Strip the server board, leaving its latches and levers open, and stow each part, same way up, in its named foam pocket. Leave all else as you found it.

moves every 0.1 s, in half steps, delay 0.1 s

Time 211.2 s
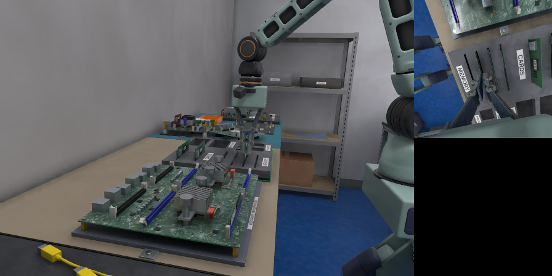C512 R532554469500600500402500521002e595436432

R498508498
R498516498
R500518500
R500516502
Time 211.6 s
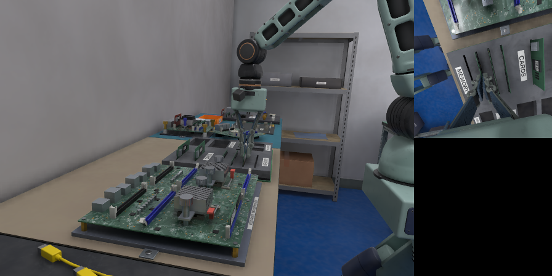C512 R531556469500600500402500521002e594437432

R500510500
hold
R500500500
hold
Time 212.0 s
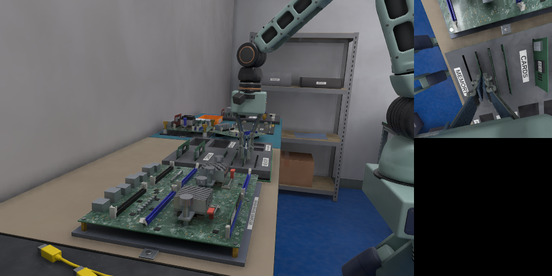C512 R531558469500600500402500521002e593437432

R500500500500500500510
R500500500500500500508
hold
hold
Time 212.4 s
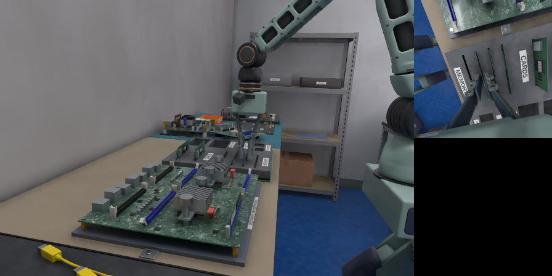C512 R531558469500600500402500521014e593437432

hold
hold
R500498500
R500488500
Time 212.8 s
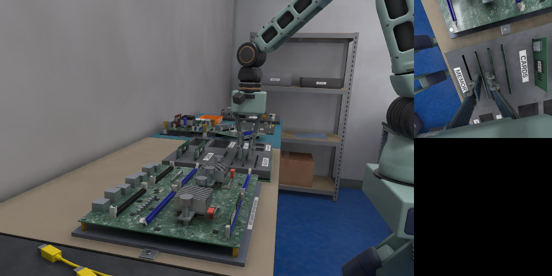C512 R531558469500600500402500521014e593437432

R500472500
R500454494
R497442482500500500486
R492446452
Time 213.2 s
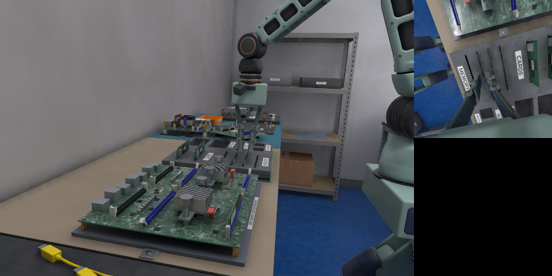C512 R531550468500600500402500521014e596436432

R484460423
R482478405500502498500
R479490393
R479498391
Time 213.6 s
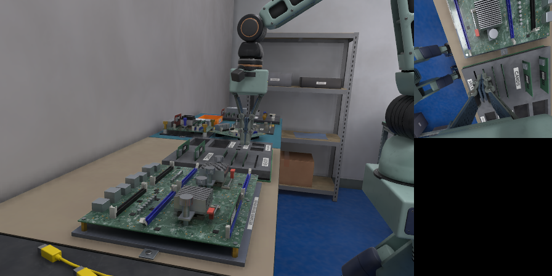C512 R528542451500600500403500522000e603434428

R479500391500500500500
R479500393
R479500391
R481502389
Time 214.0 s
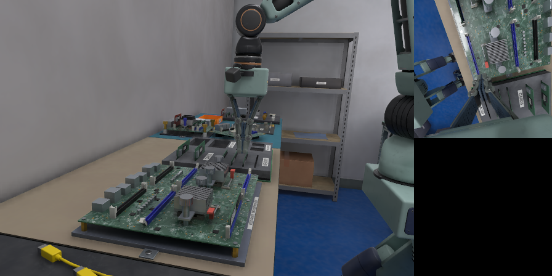C512 R523542424501600501403500522000e601434422

R481500393
R479500393
R479500393
R479502391498502502500
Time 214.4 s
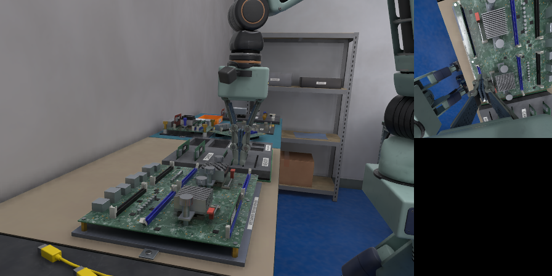C512 R519542404501600501403500522000e598436418

R479500391
R479500393
R479502393
R481506393
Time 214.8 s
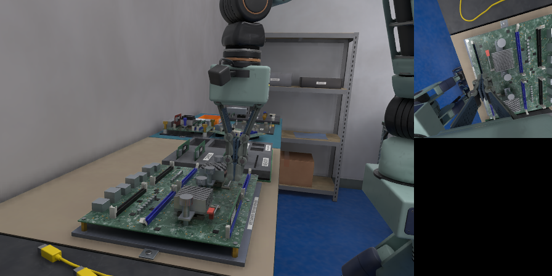C512 R514542380500600501403500523000e591439411

R481512395
R484526413
R487538435
R492538464498500500500
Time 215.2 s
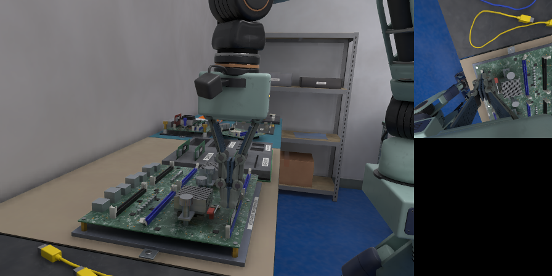C512 R511546359500600501403500523000e582445401

R497530488
R500516498
hold
R500500502
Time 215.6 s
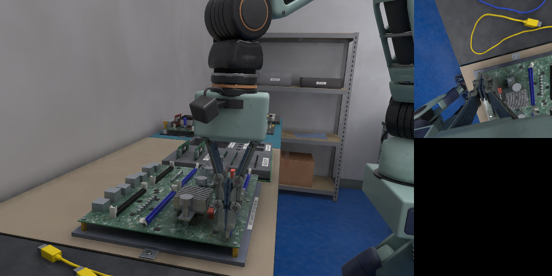C512 R510552356500600500403500523000e579448397

R500500502
hold
R500506500
R500512500
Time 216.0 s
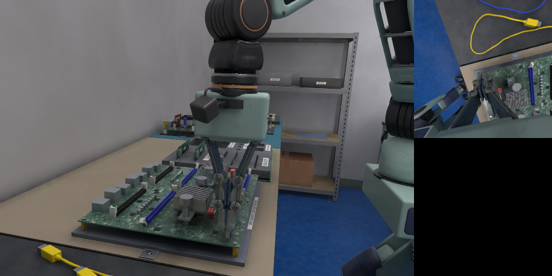C512 R510552356500600500403500523000e579448397

R500514496
R498514492
R497518488
R498520490
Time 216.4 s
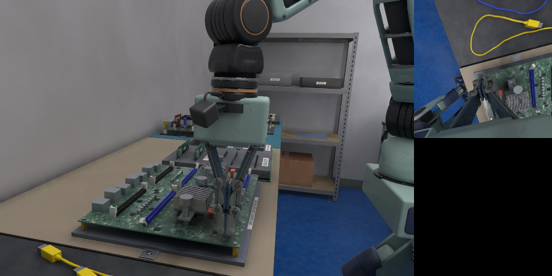C512 R510553354500600500403500523000e578449397

hold
hold
R500500504
R500488504
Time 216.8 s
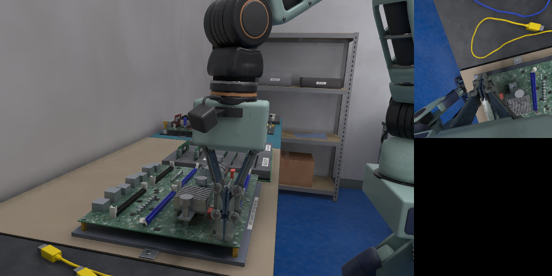C512 R509554353499600500403500523000e578450396

R500466506
R502448506
R507450524
R510464546500500500515
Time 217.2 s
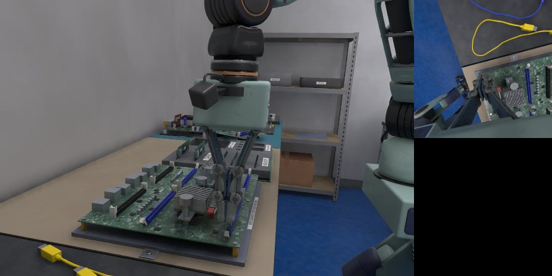C512 R510546355500600500403500523000e580448397

R517480571
R522496583
R520512577
R513528557
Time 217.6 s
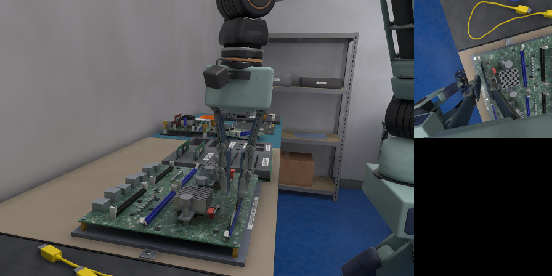C512 R514544372500600499403500523015e588441407

R507544532
R503552512
R500542502
R500528500
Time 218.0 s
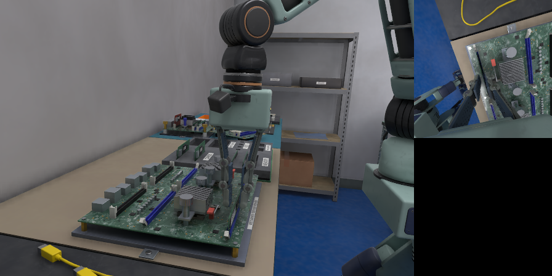C512 R515554376500600500403500523015e586442407

R500514500
hold
hold
hold
R500500500500500500485
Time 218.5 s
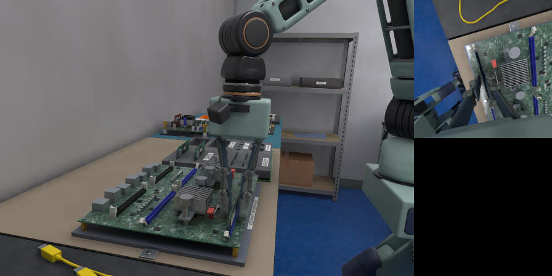C512 R515555376500600500403500523015e585442406

hold
hold
hold
hold
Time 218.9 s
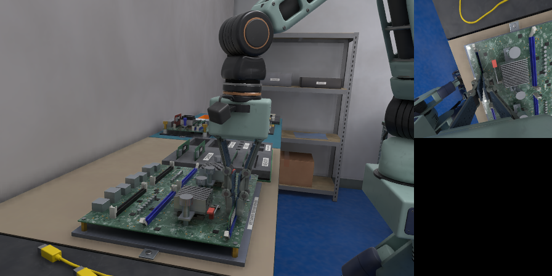C512 R515555376500600500403500523002e585442406

hold
hold
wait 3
R500492500
R500484500
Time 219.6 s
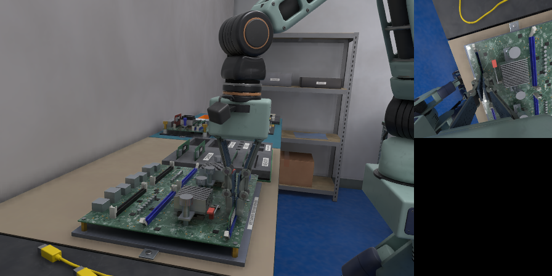C512 R515555376500600500403500524002e585442406

R500474500
R500472500
R500478498
R500478498
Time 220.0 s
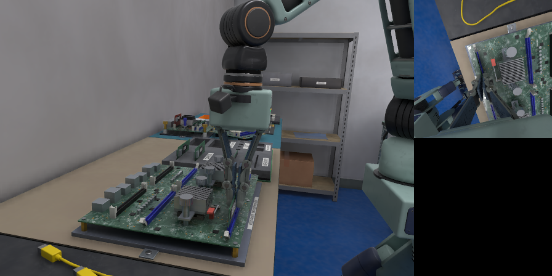C512 R515551376500600500403500523002e587441407

R500480500
R500484500
R500490500
hold
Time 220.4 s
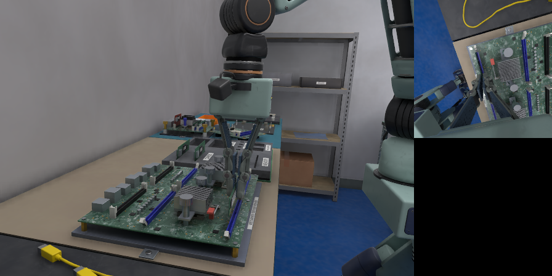C512 R515546376500600500403500523002e588440408

hold
hold
R502490506
R505480514
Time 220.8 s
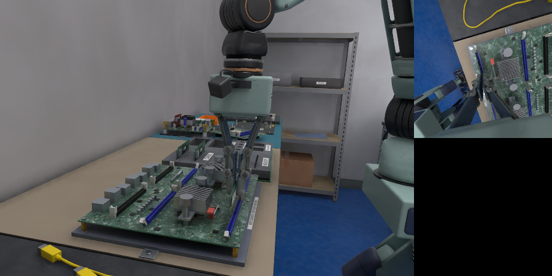C512 R515546376500600500403500523002e588440408

R510474540
R517476565
R522484587
R527492599
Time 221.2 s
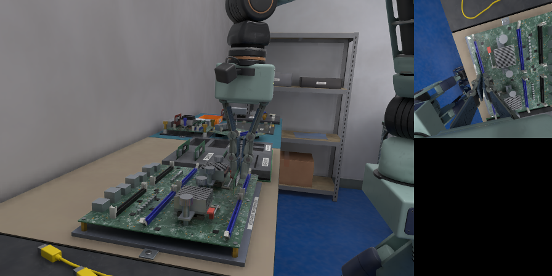C512 R518541387499600500403500523002e593438412

R527498601
R527498603
R527500603
R527500601
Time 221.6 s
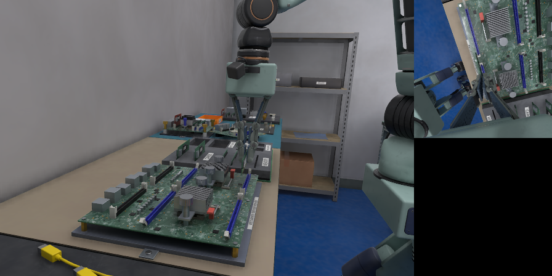C512 R524541409500600499403500523002e602434420

R527500599502498498500
R527500601
R527500601
R527498601
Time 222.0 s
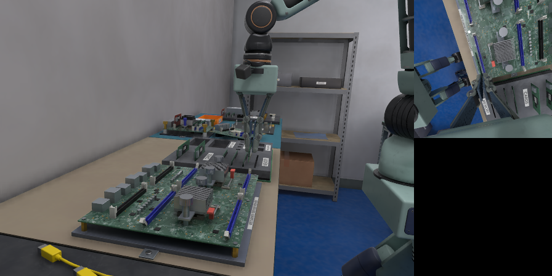C512 R531541434500600499403500522002e609433425

R527500601502500500500
R527504603
R527512601
R524524593
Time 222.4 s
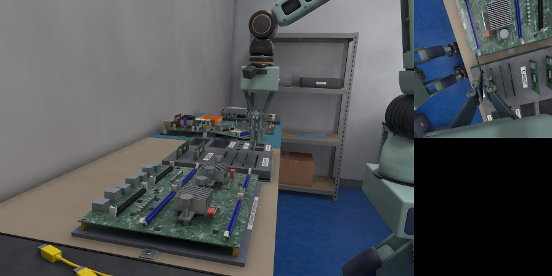C512 R537542456500600499403500522002e609433428

R519542571
R512554547
R507546522
R502532506
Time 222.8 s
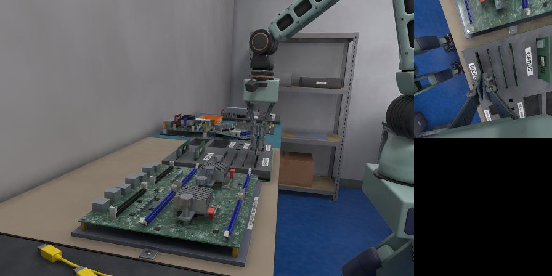C512 R540551467500600499403501523002e604434430

R500514500
R500504500500498500500
hold
R500500498
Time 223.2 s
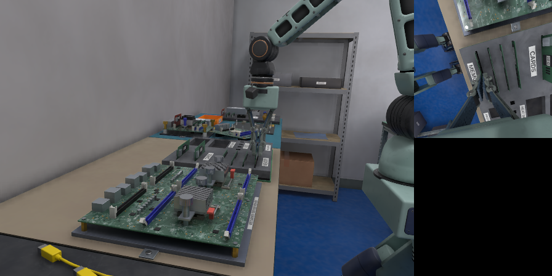C512 R540554468500600500402500522002e602434431

hold
hold
R500508500
R498516500
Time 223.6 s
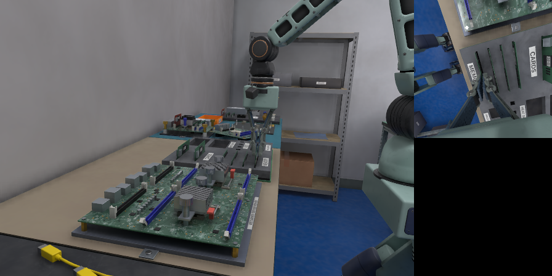C512 R540554467500600500402500522002e601434431

R498520500
R500518500
hold
R500502500
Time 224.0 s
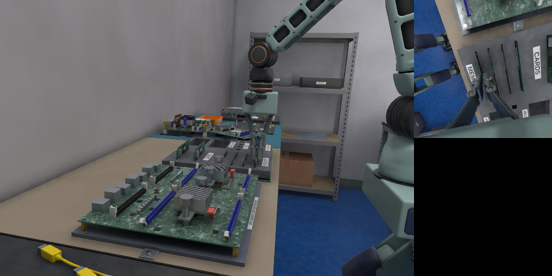C512 R539558467500600500402500522002e599435431

hold
hold
R500500500500500500510
R500500500500500500508
hold
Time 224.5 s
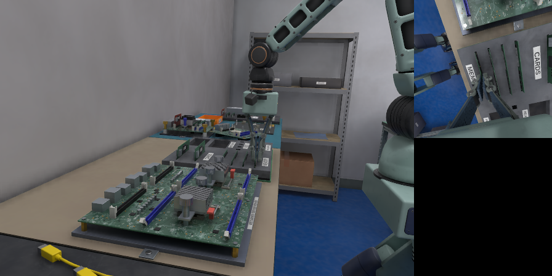C512 R539558467500600500402500522005e599435431

hold
hold
hold
R500498500
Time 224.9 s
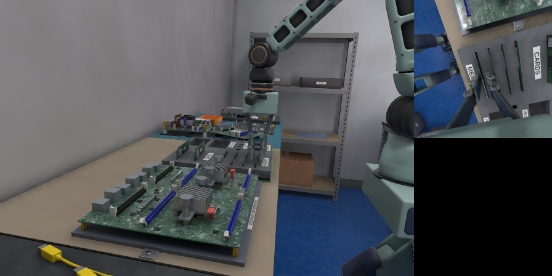C512 R539558467500600500402500522014e599435431

R500488500
R500472500
R500448500
R498432498500504500500
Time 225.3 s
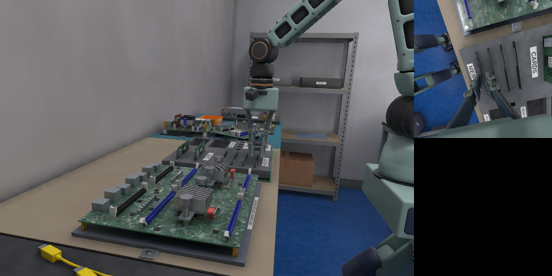C512 R539553467500600500402500522014e601435431

R487432487500516500500
R473444469500530500521
R455464446500552500500
R441480429500570500500
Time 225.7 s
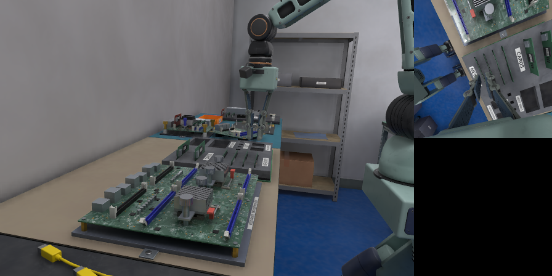C512 R535540463500600500407500538016e607433429

R430492419500580498500
R428500417500584500500
R430506417500584502500
R434512421498580502500
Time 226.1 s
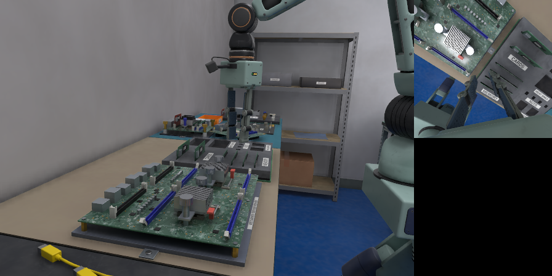C512 R521538445501600501445500584035e600435426

R447526436498564502500
R464538458500544502500
R481536479500524502500
R494530492
